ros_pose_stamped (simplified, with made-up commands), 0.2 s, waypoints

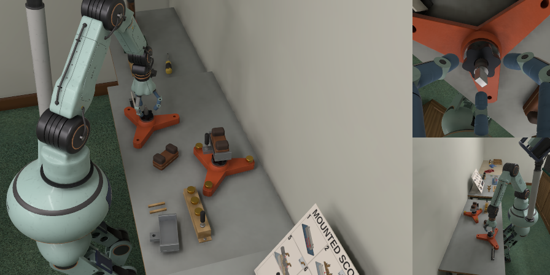R 271 349 109, 0 0 -100, 37 -93 0, 62, tips 0 -39 146, 34 19 146, -34 20 147. Base. Camera 97 -1091 1237, 21 71 -67, 96 -28 1
pose: {position: {x: 0.2713, y: 0.3487, z: 0.1095}, orientation: {x: -0.982, y: -0.188, z: -0.001, w: 0.002}}
gripper: {position: 0.0618}
thumb: {thumb_x: 0.0000, thumb_y: -0.0389, thumb_z: 0.1463}
index: {index_x: 0.0338, index_y: 0.0193, index_z: 0.1465}
middle: {middle_x: -0.0336, middle_y: 0.0196, middle_z: 0.1466}
base: {forward: 0.0000, left: 0.0000, turn_left: 0.000}

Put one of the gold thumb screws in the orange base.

pose: {position: {x: 0.2713, y: 0.3477, z: 0.1395}, orientation: {x: -0.981, y: -0.192, z: -0.001, w: 0.002}}
gripper: {position: 0.0441}
thumb: {thumb_x: 0.0000, thumb_y: -0.0329, thumb_z: 0.1453}
index: {index_x: 0.0258, index_y: 0.0153, index_z: 0.1445}
middle: {middle_x: -0.0256, middle_y: 0.0156, middle_z: 0.1446}
